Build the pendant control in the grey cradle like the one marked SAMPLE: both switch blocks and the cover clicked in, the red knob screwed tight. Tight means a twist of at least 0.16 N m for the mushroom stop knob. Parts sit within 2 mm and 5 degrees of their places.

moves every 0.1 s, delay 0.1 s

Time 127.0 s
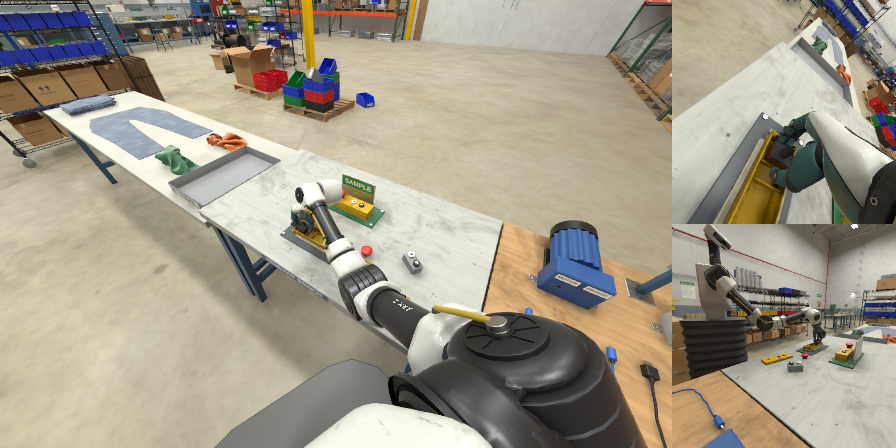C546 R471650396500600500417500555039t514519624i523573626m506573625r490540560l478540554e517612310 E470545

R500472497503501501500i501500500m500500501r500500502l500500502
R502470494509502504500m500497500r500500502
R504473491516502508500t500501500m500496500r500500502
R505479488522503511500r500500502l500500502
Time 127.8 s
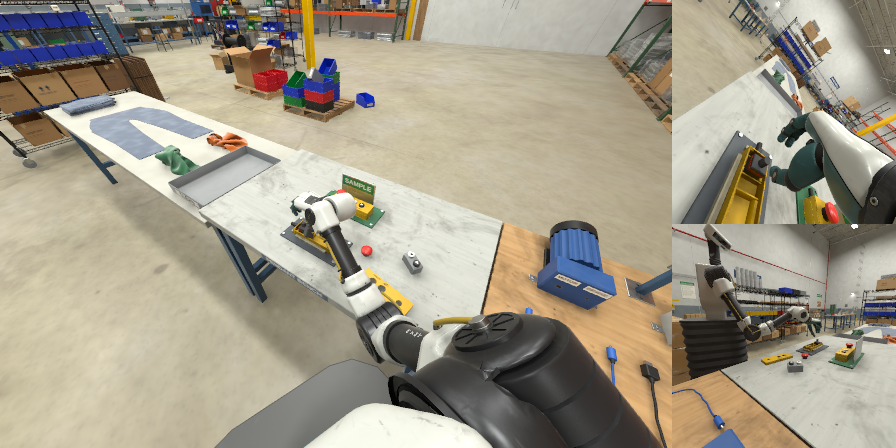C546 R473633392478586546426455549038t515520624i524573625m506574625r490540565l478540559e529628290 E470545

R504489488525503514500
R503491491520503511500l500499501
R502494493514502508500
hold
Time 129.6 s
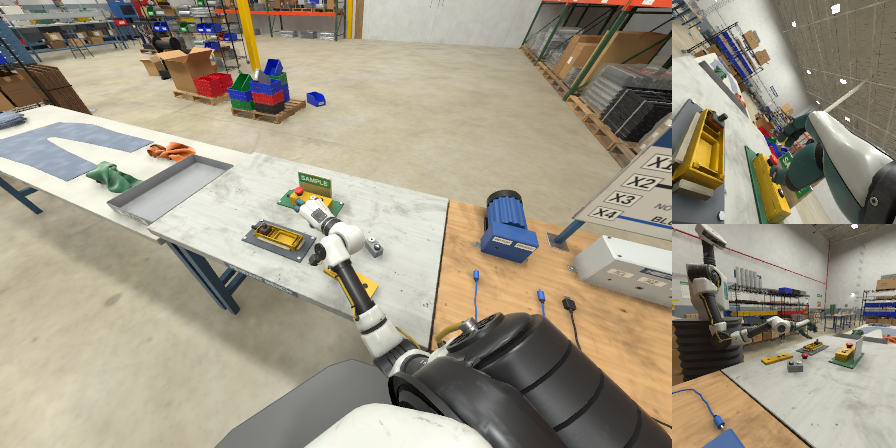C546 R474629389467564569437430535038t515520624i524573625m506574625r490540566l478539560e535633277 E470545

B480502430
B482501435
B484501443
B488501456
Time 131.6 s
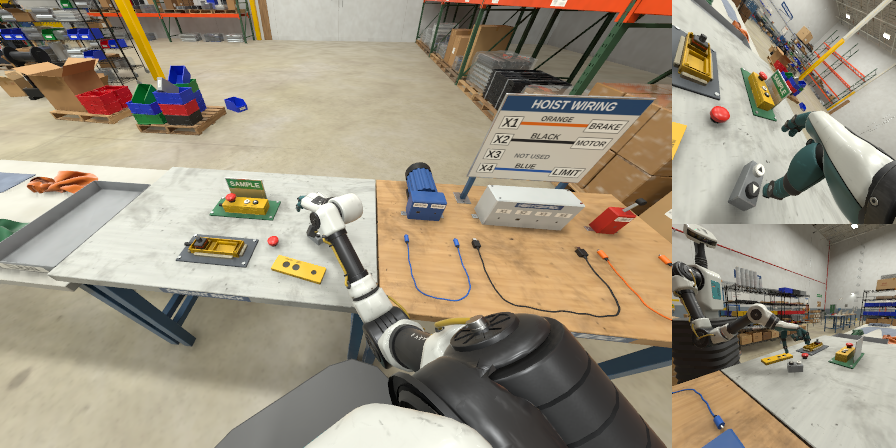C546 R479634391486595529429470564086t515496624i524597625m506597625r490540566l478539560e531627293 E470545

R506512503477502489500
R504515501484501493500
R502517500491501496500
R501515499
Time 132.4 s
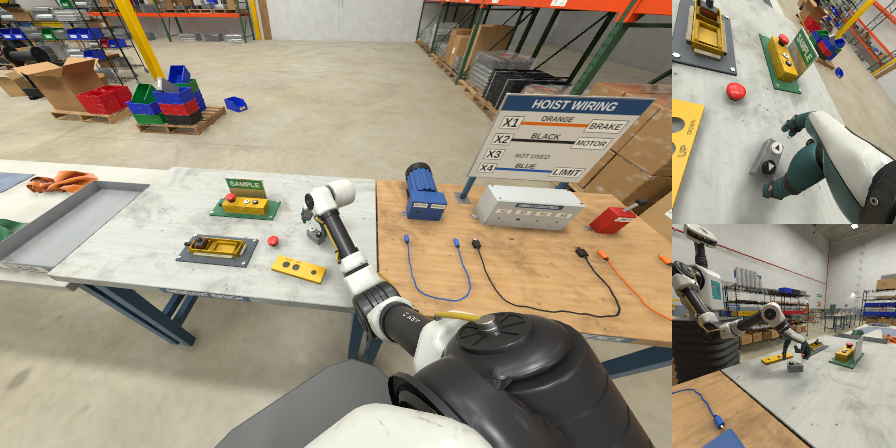C546 R482645391500600500429500570086t515496624i524597625m506598625r490540566l478539560e525620304 E470545

hold
R500503498t500502500i500499500
R500509498t500510501i500496500m500495500r500500499l500500499
R499516497500501499500t500503500i500497500m500497500r500499500
R499519498t500513501i499493501m500492500r500500499
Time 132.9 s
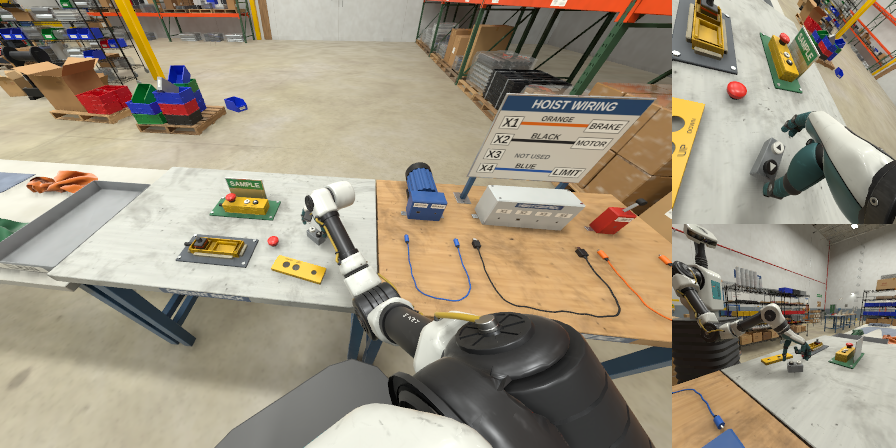C546 R482647391500600500429500570082t515499625i524595626m506597625r490540566l478539560e525620303 E470545

R499517498t500497499i500501500m501500500r500500501l501500500
R500513498500500500500m500501500
Ri500503499
R500501499t500497500
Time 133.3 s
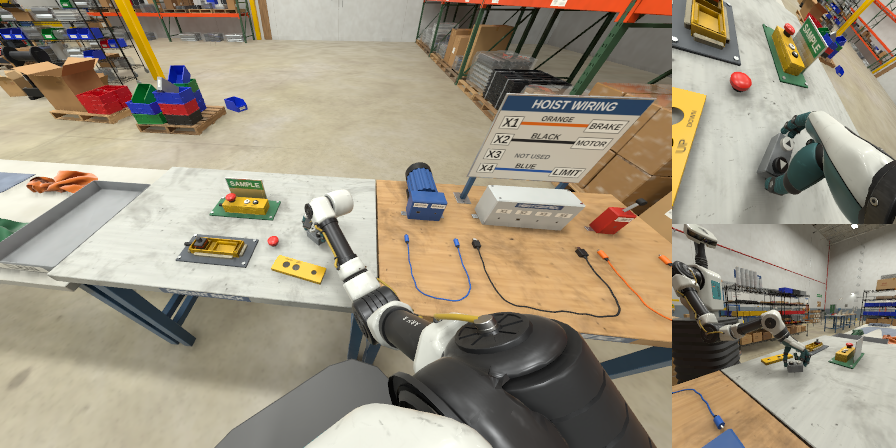C546 R482653391500600500429500571076t515502625i524593626m507593625r490540566l479539559e525621301 E470545

hold
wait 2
Rt500504500i500494500m500495500
hold
Rt500504500i500494500m500495500
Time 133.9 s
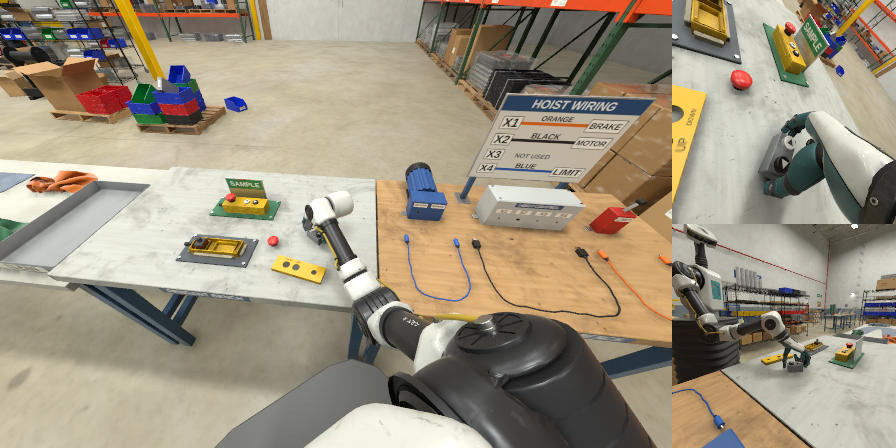C546 R482654391500600500429500571075t515501625i523591625m506592625r490540566l479539559e525621301 E470545

Rt500504500i500494500m500495500
Rt500504500i500494500m500495500
Rt500504500i500494500m500495500
Rt500499500i501500500m500495500
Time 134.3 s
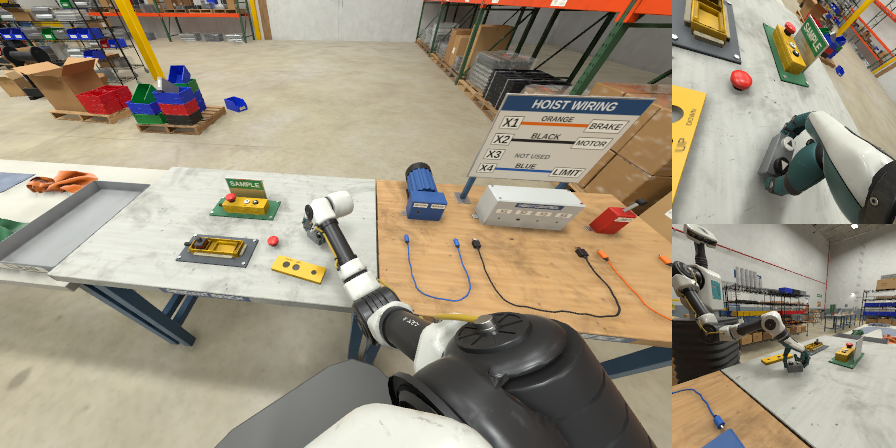C546 R482654391500600500429500571065t515504624i523585625m506585625r490540566l479539559e525621301 E470545

Rt500507500i500496500m500497500r500500499
Rt501525498i499489499m500491498r500500497l500501498
Rt503541493i498481498m500484496l500500497
Rt503544491i498479497m500481495r500500497
Rt503544490i498476497m499479495r500500497l501500498
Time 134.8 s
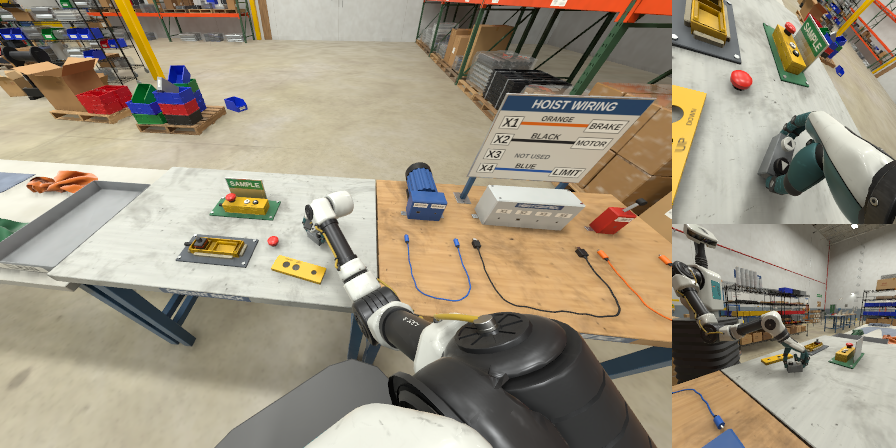C546 R482654391500600500429500571062t515507624i523584625m506584625r490540563l479539557e525621301 E470545

Rm499478495r500500497l501501498
Ri499476496r500500497l501501498
Rr500500497l500500498
hold
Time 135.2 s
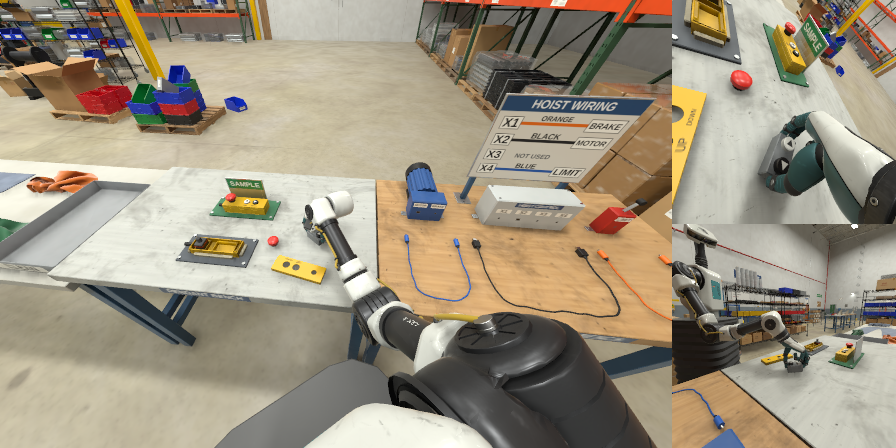C546 R482654391500600500429500571061t515507625i524583625m506584625r490540560l479540555e525621301 E470545

R500494498i498477496r500501497l500500498
R500487498
R499476499
R499467499r499501499l500501499
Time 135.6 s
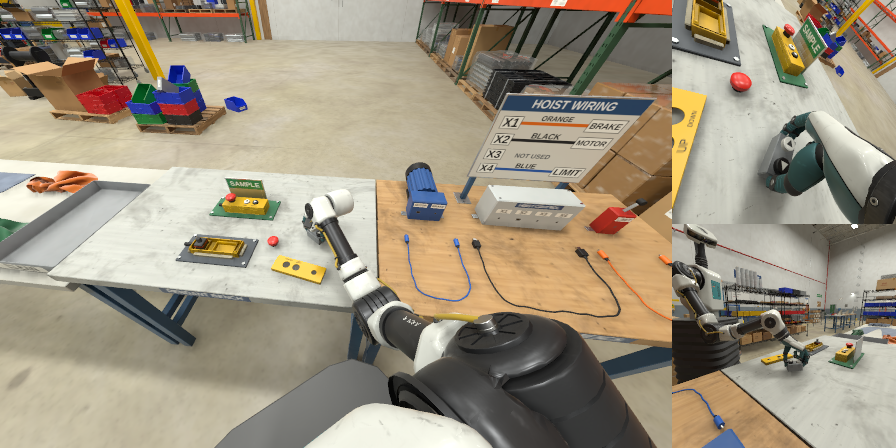C546 R482650391500600500429500571061t515507625i524583625m506584625r490541557l479540552e525621302 E470545

R499461499
R500462498
R500470499r500501499l500501499
R500480499
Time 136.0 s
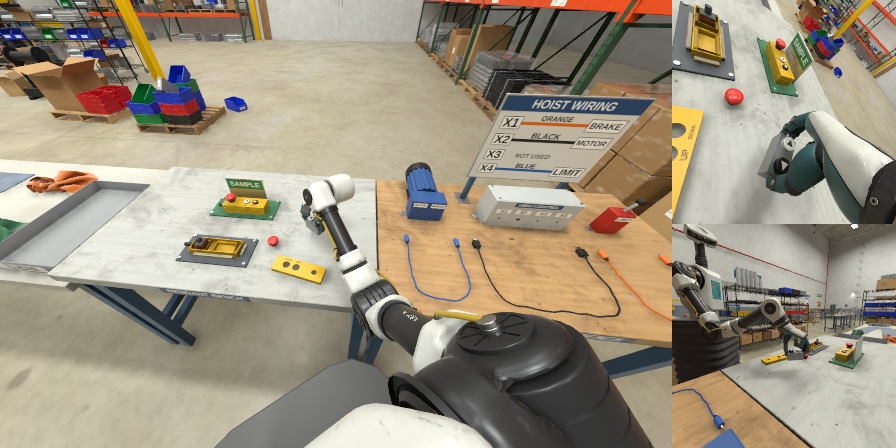C546 R482638391500600500430500571061t515507625i524583625m506584625r490542557l478541552e524619305 E470545

R500489499
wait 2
R499498498
hold
B500500503
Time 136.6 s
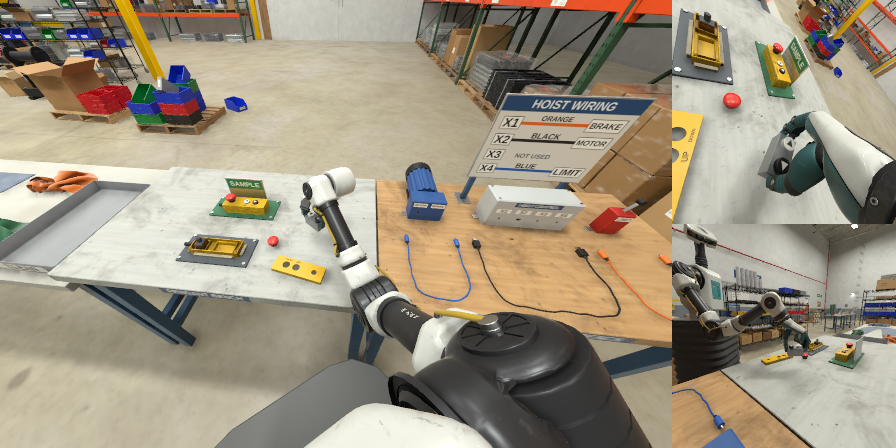C546 R482635391500600500430500571061t515507625i524583625m506584625r490542556l478542551e524618306 E470545

B501499513
B502498528
B503497543
B503496554
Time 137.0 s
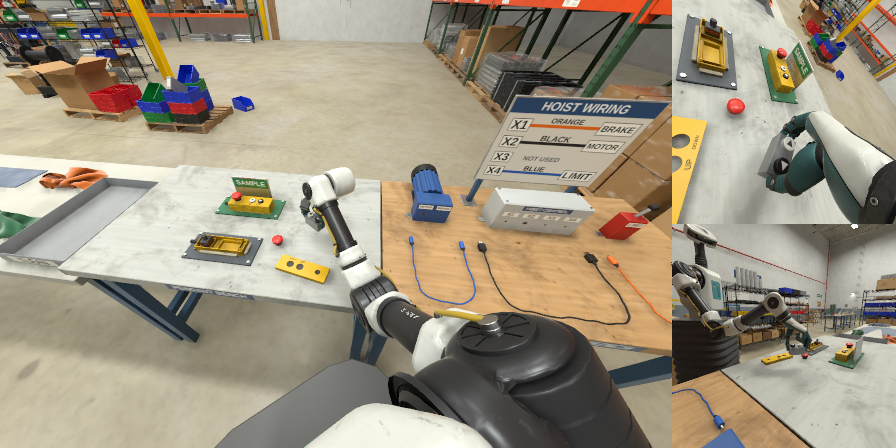C546 R482635391500600500429500571061t515507625i524583625m506584625r490542556l478542551e523618307 E470545

B504495564
B504495571
B505495575
B505495575
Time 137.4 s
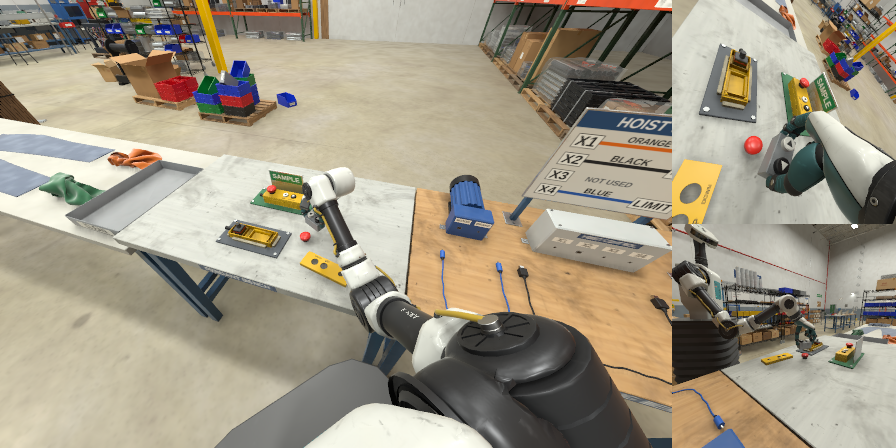C546 R482635391500600500429500571061t515507625i524583625m506584625r490542556l478542551e521618307 E470545

B504495570
B504495565
B503496555
B502497542
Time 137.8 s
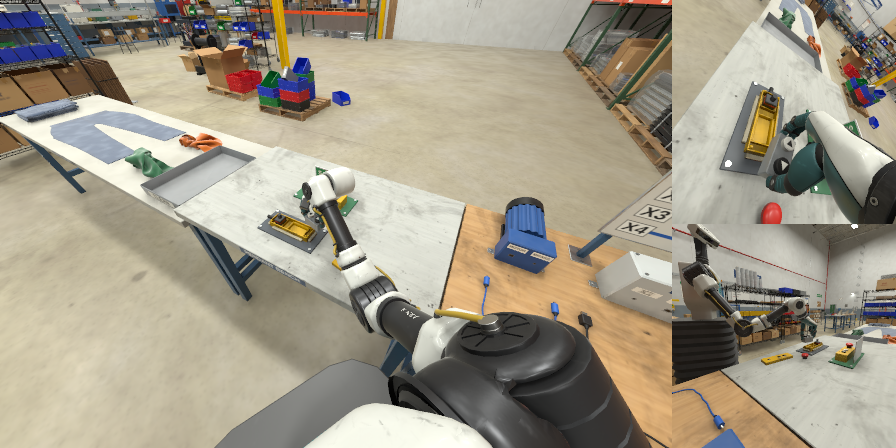C546 R482635391500600500429500571061t515507625i524583625m506584625r490542556l478542551e522618306 E470545

B502498529
B501499514
hold
hold
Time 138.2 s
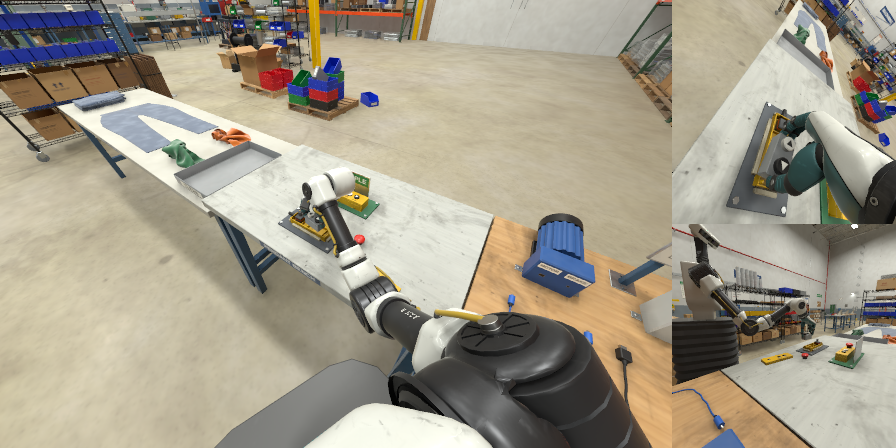C546 R482635390501600500429501571061t515507625i524583625m506584625r490542556l478542551e523618306 E470545

hold
hold
hold
R500498503500498500500
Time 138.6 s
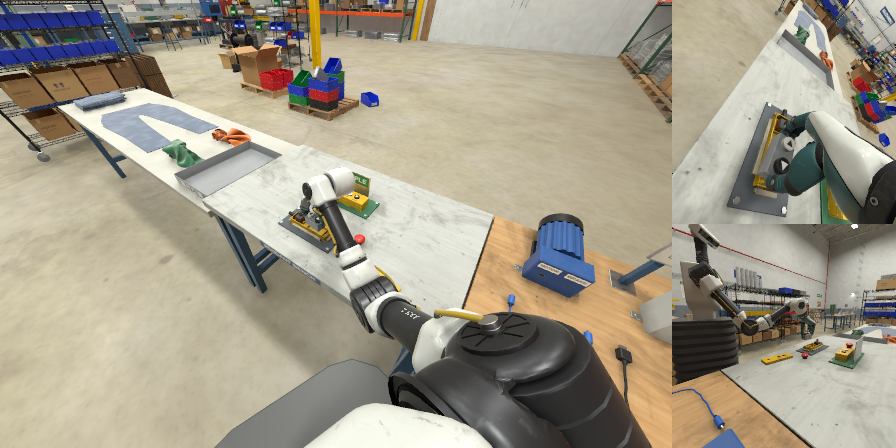C546 R482635391500600500429500571061t515507625i524583625m506584625r490542556l478542551e523618306 E470545

R500498507500496500500
R501500512500493500500
R501503514500492500500
R501507515500492500500
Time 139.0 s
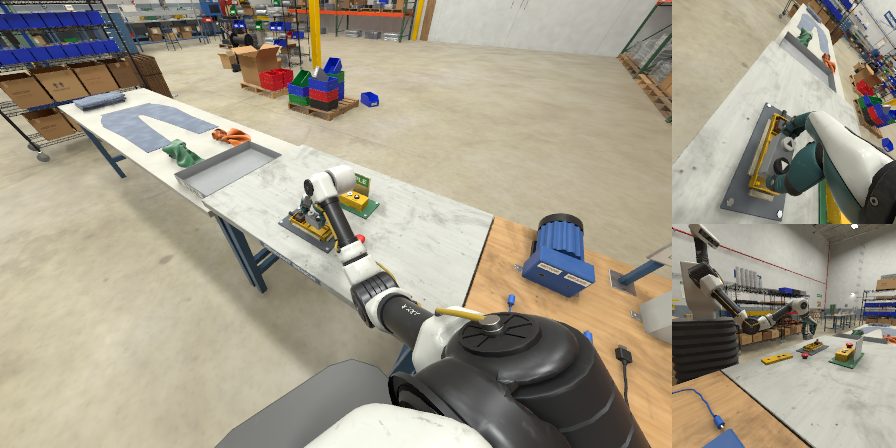C546 R482635394500600499425501566061t515507625i524583625m506584625r490542556l478542551e524614310 E470545

R501510514501493501500
R500514509501495501500
R500516504
R500515500500499500500
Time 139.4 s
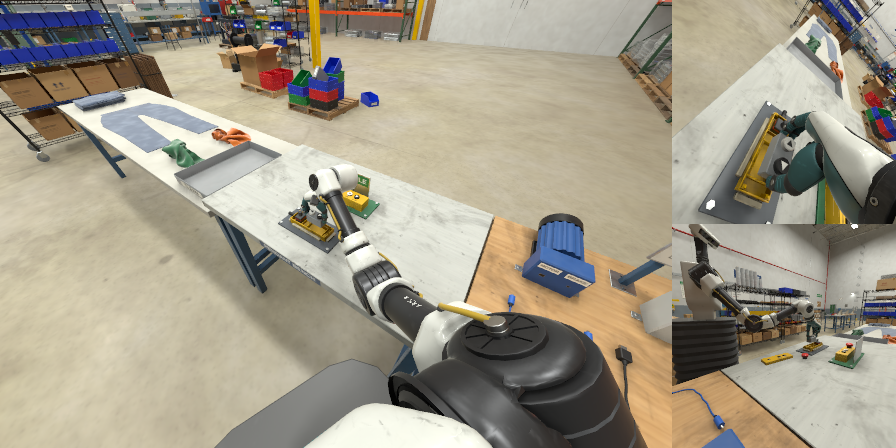C546 R483640399500600500420500560061t515507625i524583625m506584625r490542556l478542551e525612313 E470545

R500512498
R500507498
hold
R499500499
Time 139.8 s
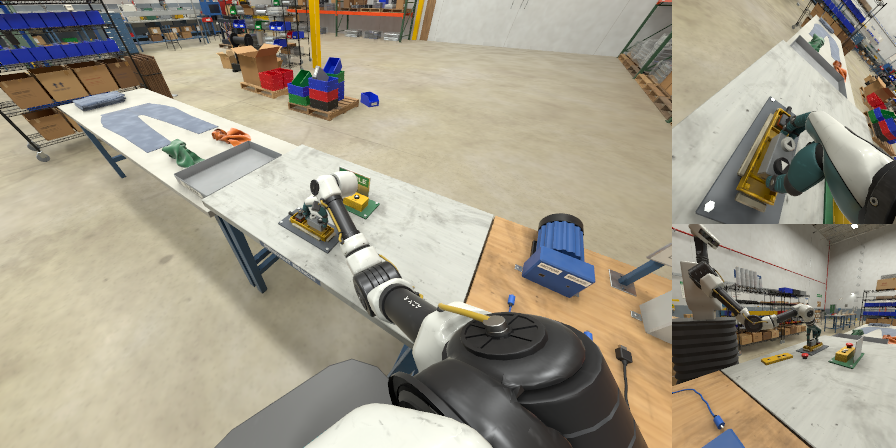C546 R483646399500600499420500559061t515507625i524583625m506584625r490542556l478542551e525613312 E470545

hold
hold
hold
R500499499
R500501499
